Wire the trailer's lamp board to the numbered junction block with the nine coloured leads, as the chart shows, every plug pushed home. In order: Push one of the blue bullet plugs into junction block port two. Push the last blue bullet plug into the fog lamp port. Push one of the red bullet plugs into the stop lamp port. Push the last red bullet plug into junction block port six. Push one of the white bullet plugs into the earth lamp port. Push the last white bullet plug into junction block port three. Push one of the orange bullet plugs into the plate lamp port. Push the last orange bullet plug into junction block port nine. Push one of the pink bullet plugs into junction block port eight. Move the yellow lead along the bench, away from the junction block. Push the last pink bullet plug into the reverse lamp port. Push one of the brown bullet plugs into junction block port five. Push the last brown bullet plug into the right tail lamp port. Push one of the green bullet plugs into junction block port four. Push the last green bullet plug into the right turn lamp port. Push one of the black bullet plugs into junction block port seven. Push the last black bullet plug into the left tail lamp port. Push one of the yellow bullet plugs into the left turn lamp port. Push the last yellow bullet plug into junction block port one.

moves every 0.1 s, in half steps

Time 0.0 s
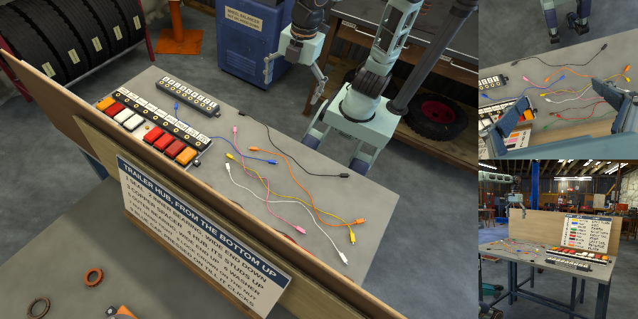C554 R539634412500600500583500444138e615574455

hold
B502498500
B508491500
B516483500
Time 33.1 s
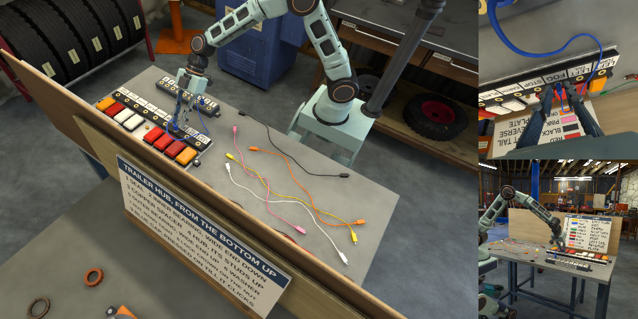C554 R447689436464579451581500441028e546590465

R517434521504496501500
R525422517508490498500
R534422492512484496500
R541432458515480496500
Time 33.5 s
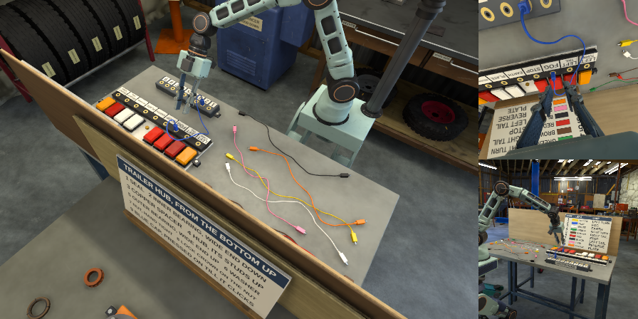C554 R453673436469583454586503449028e555584463

R542458424516478494500
R540482409516478494500
R536498401516478494500
R533502397517478497500
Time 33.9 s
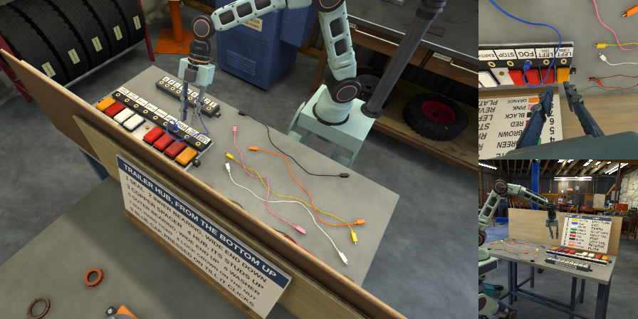C554 R462669416480590461593505464028e559582456

R533506397517478497500
R533508397515478496500
R532514399515478496500
R531516400515478496500
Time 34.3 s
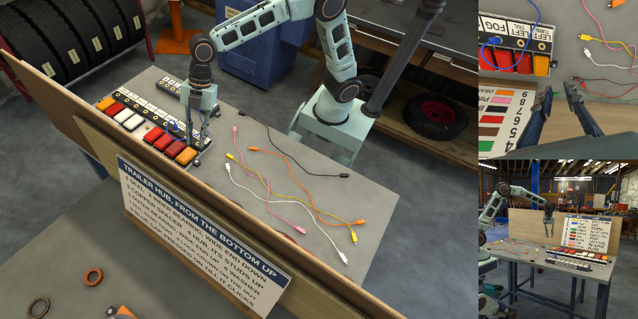C554 R469671393489595470598506481028e557584447

R531518400515478496500
R531522400515480496500
R531532405515480496500
R531542412515478496500
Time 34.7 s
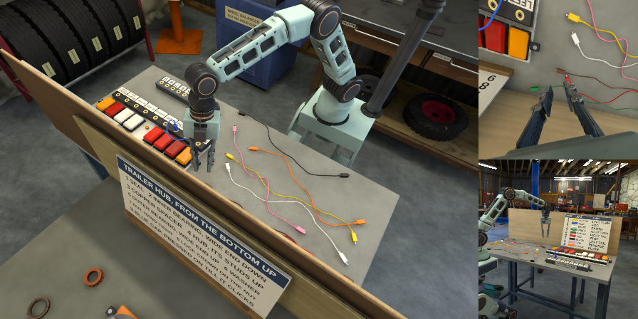C554 R476677372496598480600503498028e551590434

R526558426514480497500
R520564446513482499500
R517558461508486498500
R511544476506492499500
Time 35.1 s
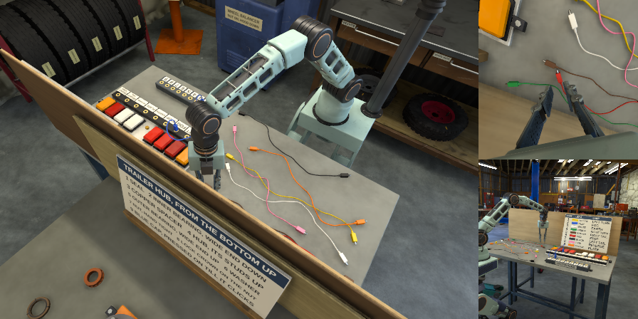C554 R480690360500599489599501510028e546599423

R504522491503496499500
R502506497
hold
R500500500
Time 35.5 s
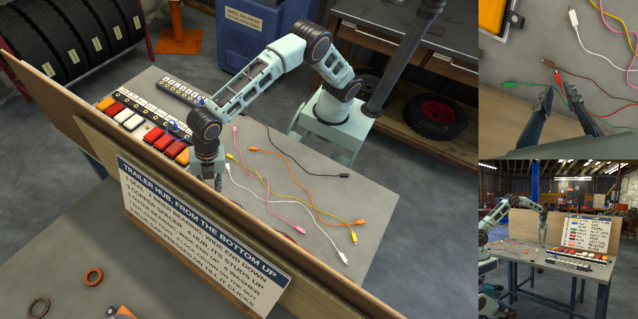C554 R481692360500599490599501511028e546600421

R500502500
R501512503
R503522507498500499500
R502528508
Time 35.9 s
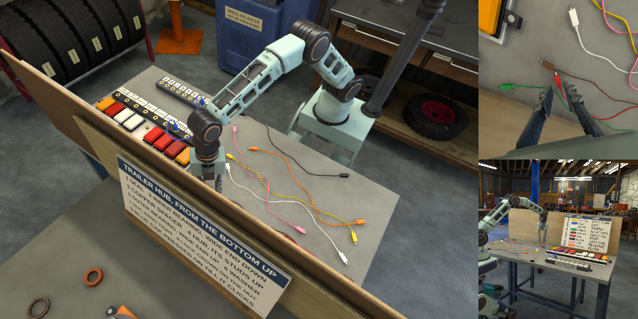C554 R481695361501599489599500511028e545600422

R500526510
R500524507500502500500
R501518506
R501516506
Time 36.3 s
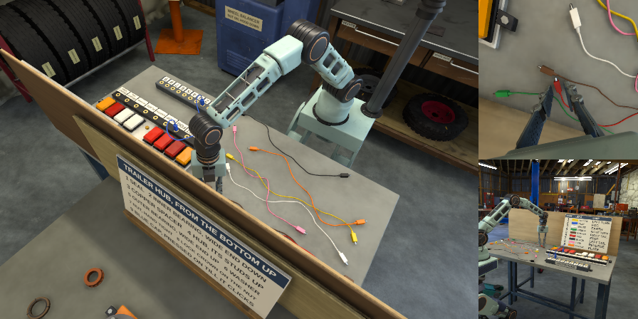C554 R481700362501599489599500510028e545601422

R499510504
R501506503
hold
hold
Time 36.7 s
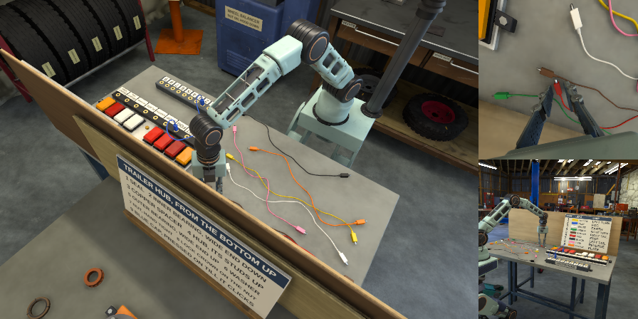C554 R481701363501599489599500510028e544601422

R500500500499500497472
hold
R500502500500500500500
hold
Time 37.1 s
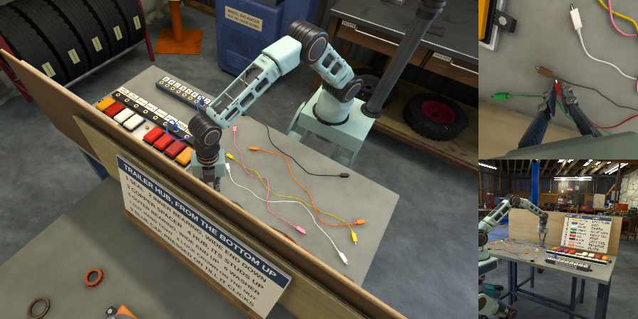C554 R481701363502599489599500510012e544601422

hold
R498500499
hold
R500500500
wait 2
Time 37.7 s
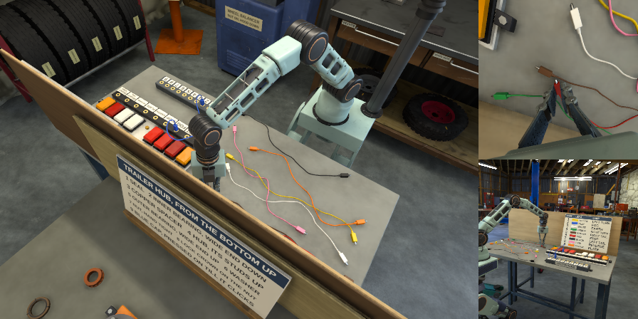C554 R481701362502599489599500510011e544601422

R500486500500494500500
R502474504500486500500
R508472513500480500500
R518478524500474500500
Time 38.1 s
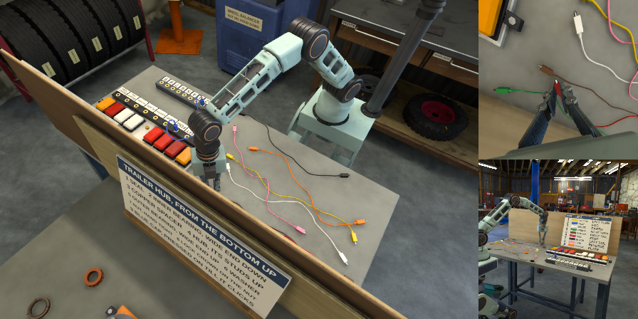C554 R482697364502599489598500520011e545599424

R527484535500468500500
R533492544500464500500
R534502542501466498500
R530510537501470498500
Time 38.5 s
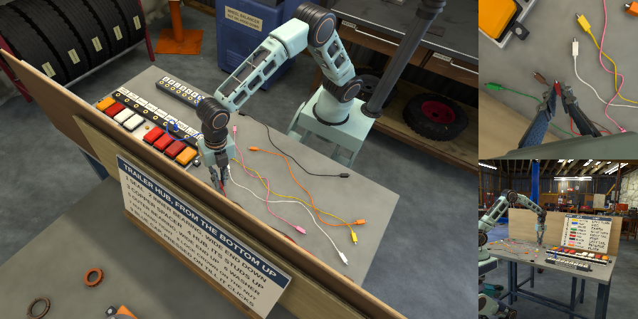C554 R489695372505599490590500544011e549593431

R521518526501474498500
R510524514500478500500
R503524507500486500500
R502520501500492500500
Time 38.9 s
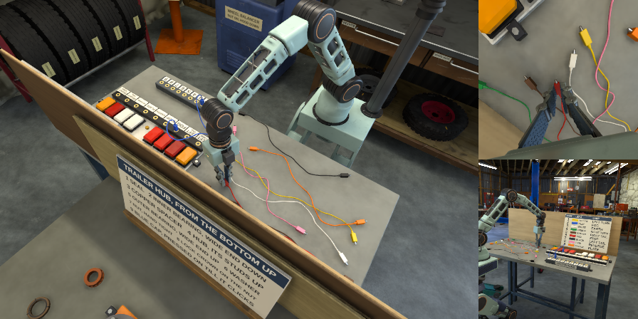C554 R492700376506599491582500558011e548593433

R501510498500496500500
hold
R500500500
hold
R500500500500500500516
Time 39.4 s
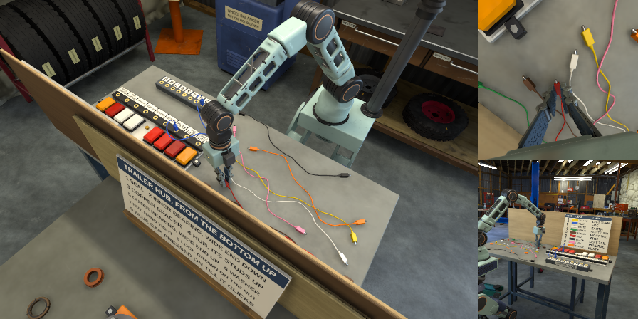C554 R492701376507599491580500559011e548593433

hold
hold
hold
hold
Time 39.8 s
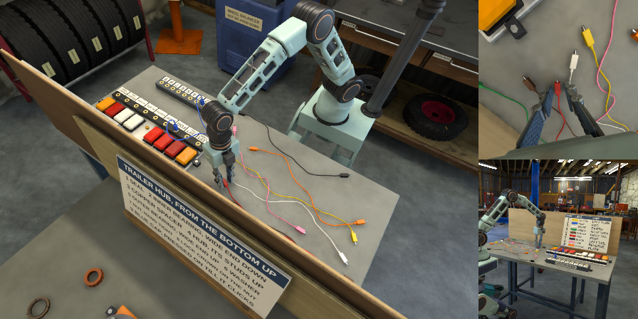C554 R492701376507599491580500559028e548593433

hold
R500498500507500504500
R501496498513500509500
R503492495517500514500
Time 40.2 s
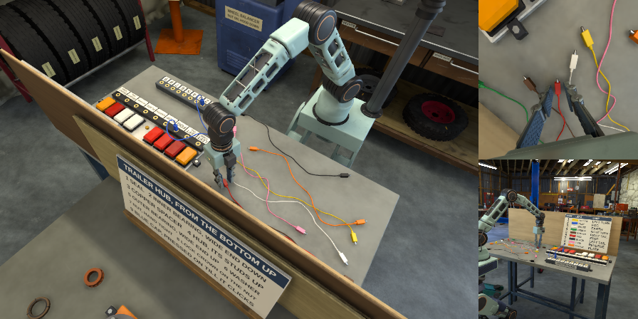C554 R492700376504600496580500559028e549593431

R502490497522500517500
R503488495527500518500
R503490495528500519500
R502490497529500522500
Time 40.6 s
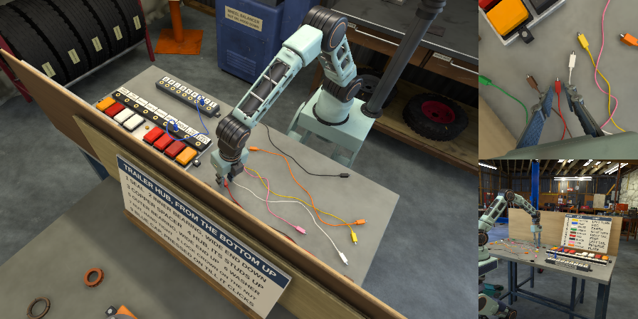C554 R493698375490599514581499559028e555593423

R503490495529500522500
R503492495527500521500
R503492495529500522500
R505490496529500522500
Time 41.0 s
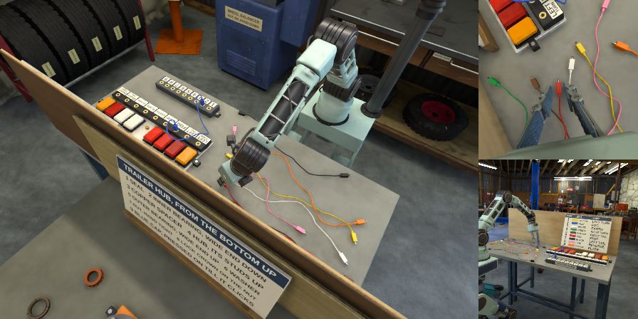C554 R493696374475590535581500559028e560596412

R505492496529500522500
R502492497527500521500
R504492493528500519500
R506496492527500521500
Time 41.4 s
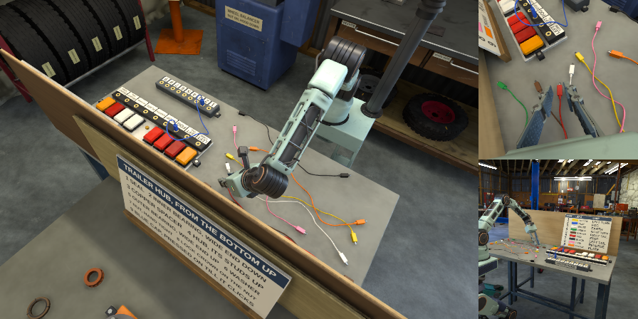C554 R494694373462576552581500559028e564602402

R507500493524500518500
R506504494518500512500
R503506499515500510500
hold
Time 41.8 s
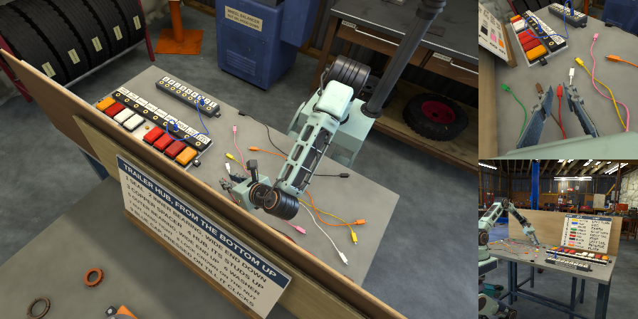C554 R495695372454563563581500559028e567609394

hold
R500500500
hold
hold
hold
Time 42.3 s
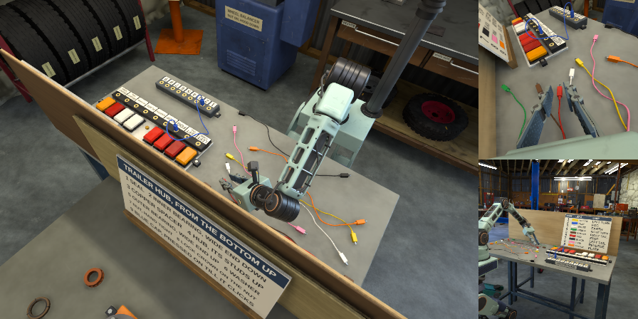C554 R495695372454562563581500559028e567609394

R498504499497504498500
R498508499493506496500
R497510501492510494500
R496510502489512495500
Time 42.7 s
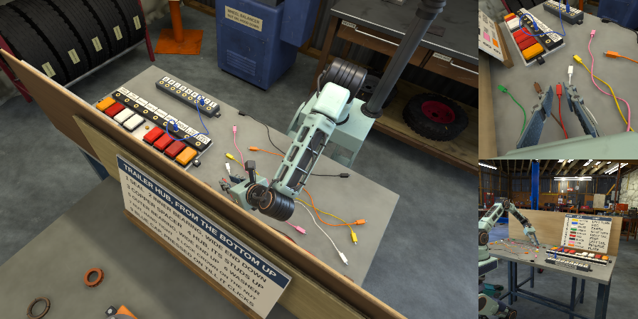C554 R495697372459567562584501554028e565610394

R495512504489512495500
R495512504490510493500
R495512504490510493500
R495510504492510494500
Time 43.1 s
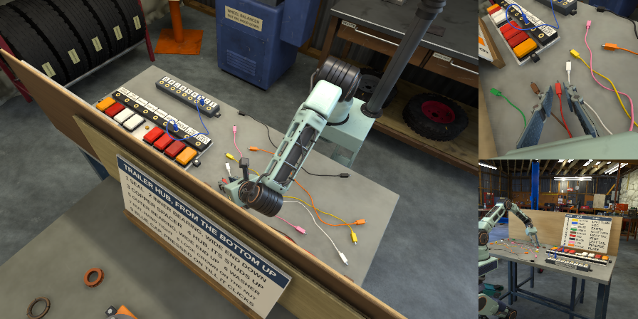C554 R494699373467573560588501547028e562610396

R498508503493508496500
R499506502493506496500
R499504502494506498500
R496504502497504498500
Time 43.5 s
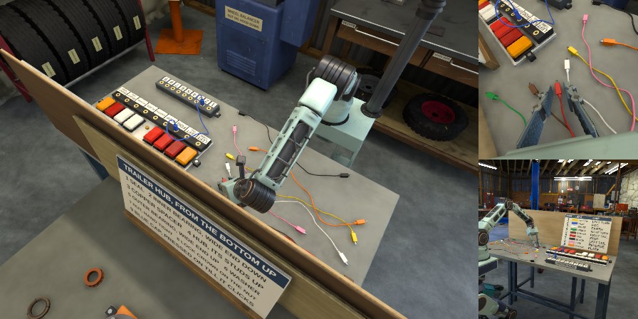C554 R493700373472576558590500543028e559610397

R500502500498502499500
hold
hold
hold
R500500500500500500472
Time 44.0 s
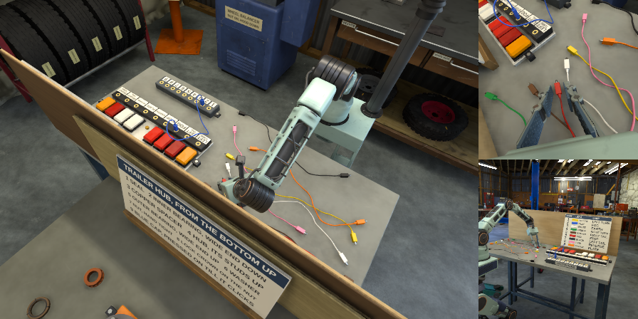C554 R493701373473577558591500542028e559610397

hold
hold
hold
hold
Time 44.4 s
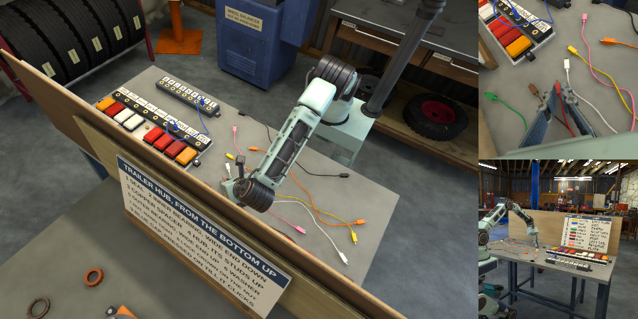C554 R493701373473577558591500542012e559610397

hold
hold
hold
R497480505497502501500
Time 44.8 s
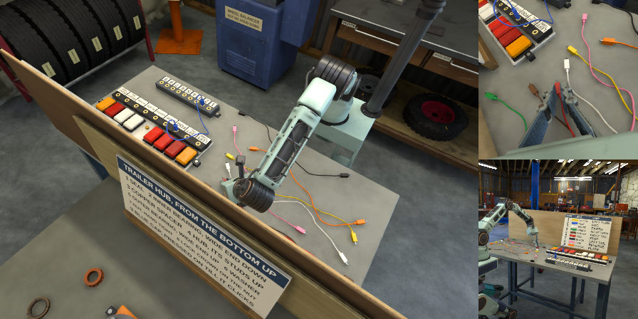C554 R493700373473577558591500542011e559610397

R492456509492504502500
R489434512483508500500
R488422514473514501500
R485412519467516502500
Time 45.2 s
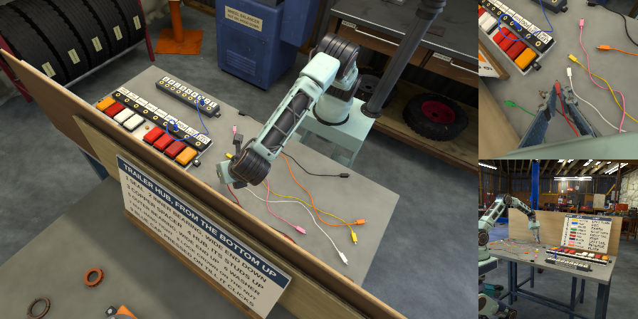C554 R491685376476585547594508534011e560601406

R483412522469516503500
R479410527469518503500
R475414534467518502500
R468422541467516502500
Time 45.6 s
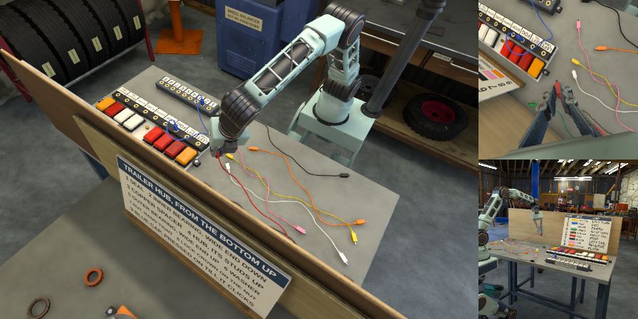C554 R486666383479594527597516519011e563589422

R460434548467516502500
R454442558466518504500
R449450565466516504500
R448462566468516505500
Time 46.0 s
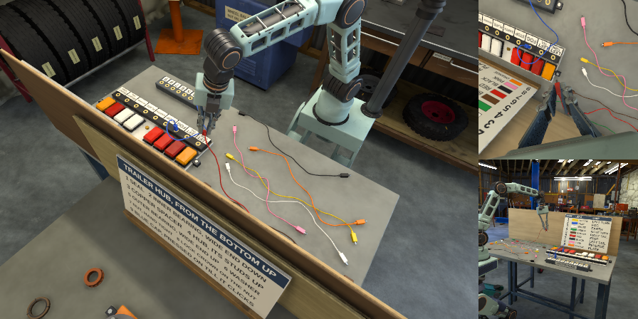C554 R475653396479598505598521502011e565583436

R444472568468518505500
R442478572468516505500
R442484575466516504500
R441494576466516504500
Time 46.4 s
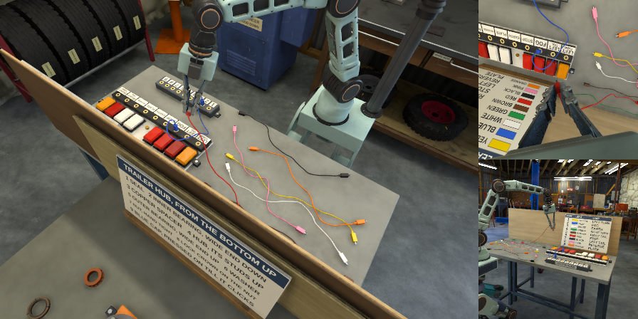C554 R463649412475595483596522483011e565580446

R442504575467516502500
R444516573467518502500
R444526573468518505500
R448538566468516505500
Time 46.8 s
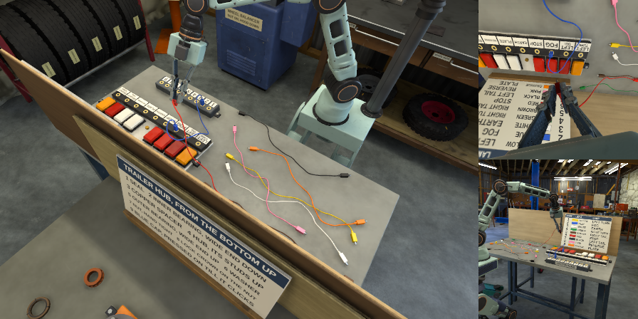C554 R450653428470588463592518466011e559582454

R450550563466518504500
R454560558466518504500
R458564551468516505500
R460574541468518505500
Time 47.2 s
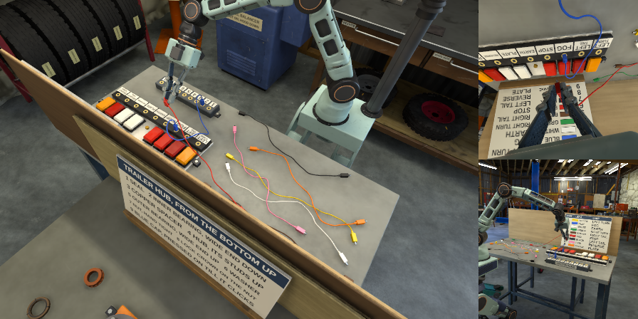C554 R440667440462575447587509451011e551587463

R468580526469516503500
R479580513472514503500
R485574504477512502500
R491558499
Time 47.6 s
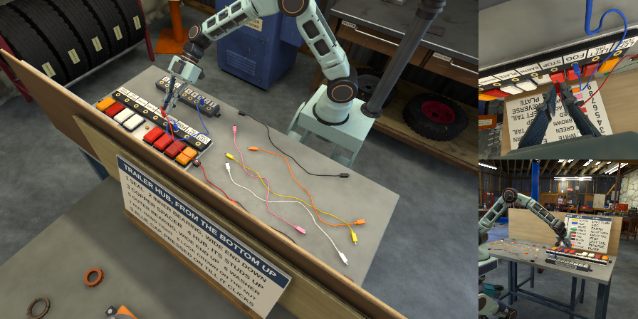C554 R435684443455564437581500442011e542594472

R493542496497502501500
R498522496
hold
hold
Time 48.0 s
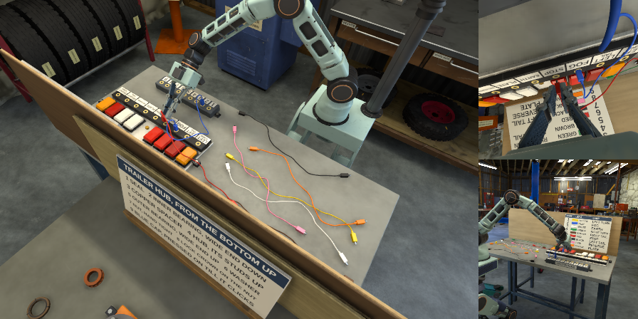C554 R435688442455563437581500442011e539596473

hold
hold
R500504500
R501510503
R501512503
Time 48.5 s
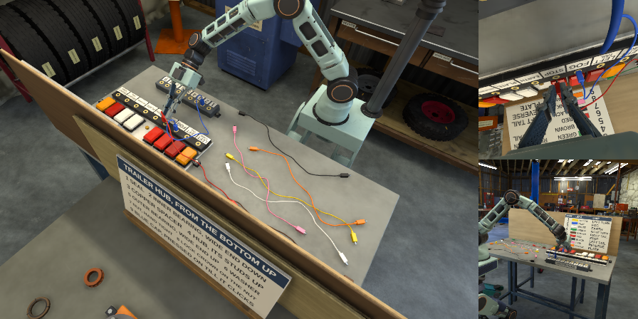C554 R435689443455563437581500442011e539597473

R500512500
R500512500
R500512500
R502514501502500497500
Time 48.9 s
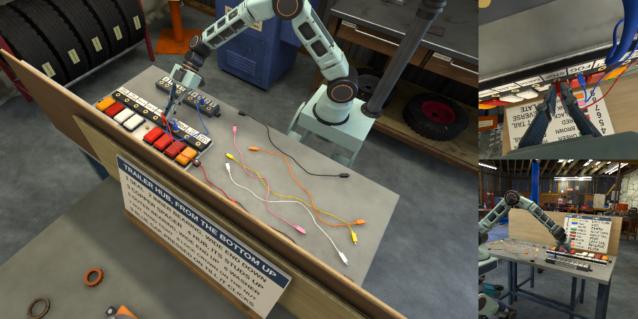C554 R435690443454563437581500442011e538597474

R503518499
R503524499503500495500
R504528501
R503530499504500493500
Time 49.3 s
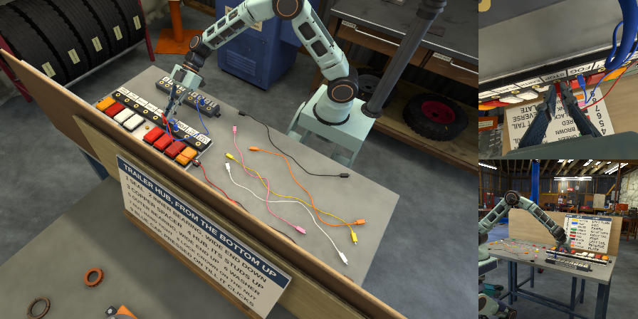C554 R435691443454563437581500442011e538598474

R504534501
R504538501506500492500
R506542502
R507546500507498490500
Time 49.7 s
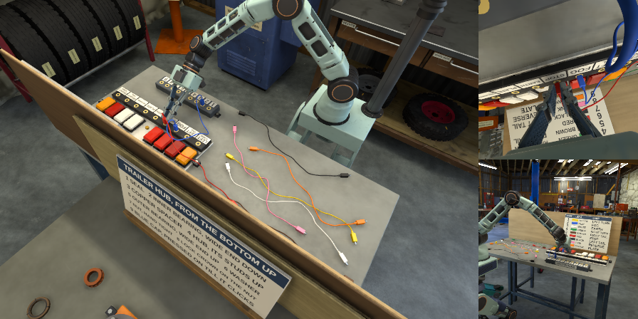C554 R435691443454562437581500441011e537598474

R507550500508498488500
R494502498500500500500
hold
hold
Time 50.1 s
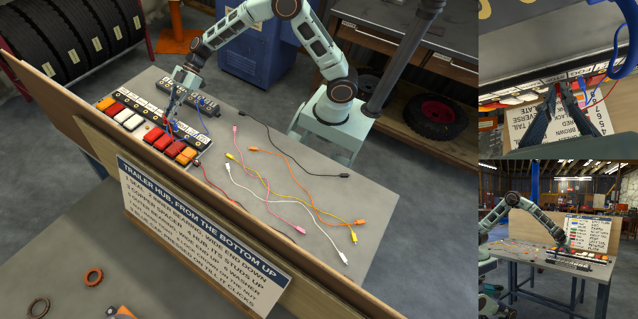C554 R435692443455563436581499442011e538598474

hold
hold
hold
R495496497
R495492497
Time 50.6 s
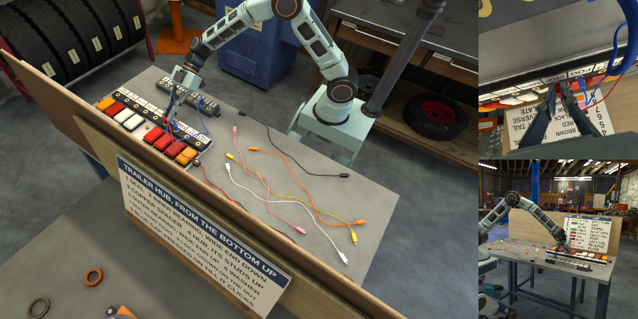C554 R435692443455563437581499442011e538598474

hold
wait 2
R497496498499502502500
R497502498501502498500
R497506498502500497500
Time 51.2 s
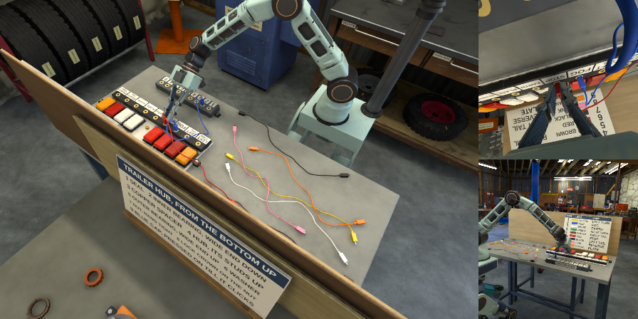C554 R435692443455564438581499441011e538598473

R497512498504500498500
R499518497504500498500
R501524498505502496500
R501530498504502493500
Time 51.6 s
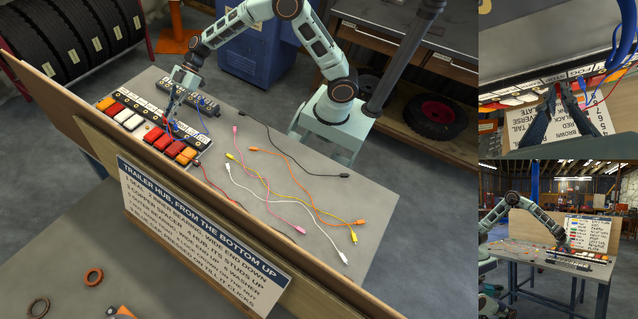C554 R435692443456565438581500441011e537598473

R503534499504500493500
R503540499
R504542498
R504544498
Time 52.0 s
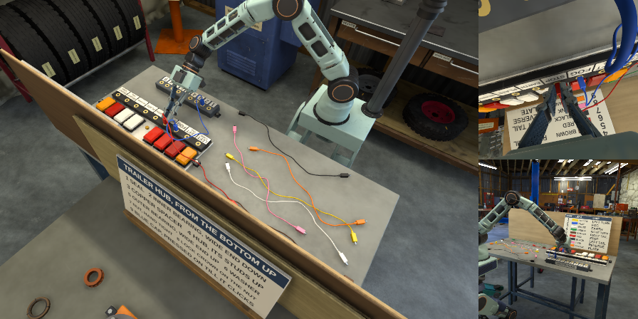C554 R435692443455564438581500441011e537598473

hold
R504542498
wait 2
R499522497503500495500
R495504497503500499500
R493500496
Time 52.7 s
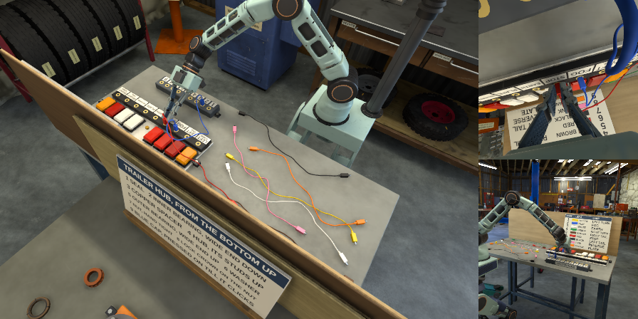C554 R435692443455564438581500441011e538598473

hold
hold
R500502500500500500500
hold
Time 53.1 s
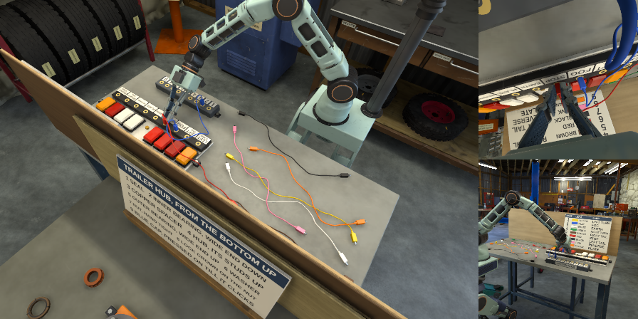C554 R435692443456565439581500441011e538597473

hold
hold
R498502499500500500516
hold
hold
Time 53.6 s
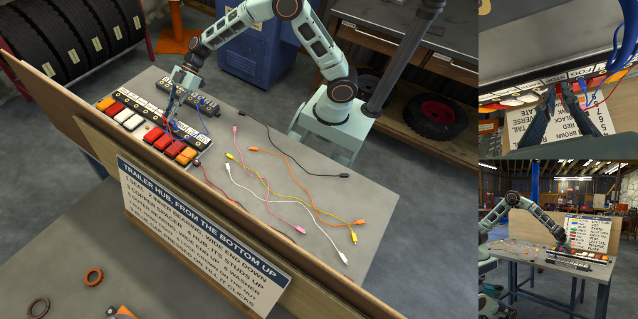C554 R435692443456565439581500441019e538598473

R500498500
hold
hold
hold
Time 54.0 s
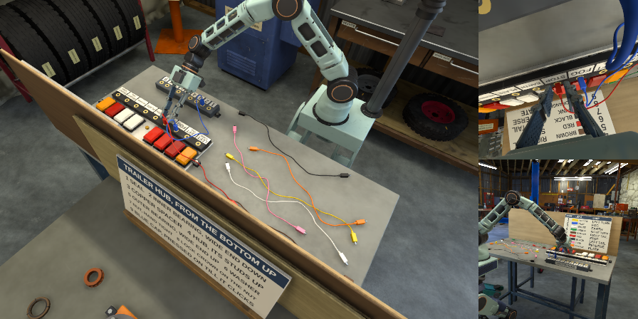C554 R435692443456565439581500441028e538597473

R502480504499500502500
R505456511
R510436517500506493500
R514430519501510484500
